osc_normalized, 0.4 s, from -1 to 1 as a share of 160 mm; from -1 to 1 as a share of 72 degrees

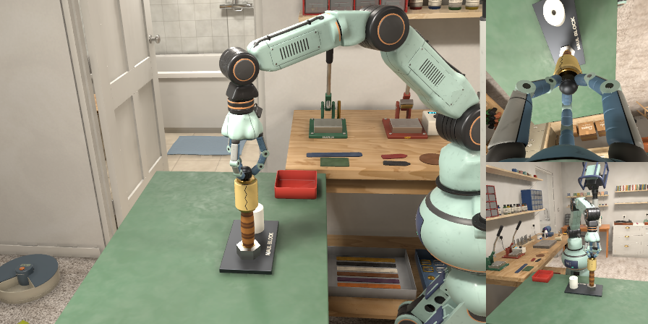R 468 354 241, 0 -1 -100, -83 55 -1, 23, tips 0 -18 147, 19 11 146, -17 10 146. Base. Camera 51 1406 765, 34 -85 -41, -94 -35 -5

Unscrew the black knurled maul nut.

[0.001, -0.002, 0.001, 0.001, 0.006, 0.650, 0.88, 0.000, 0.000, 0.000, 0.000, 0.000, 0.000, 0.000, 0.000, 0.000, 0.000, 0.000, 0.000]
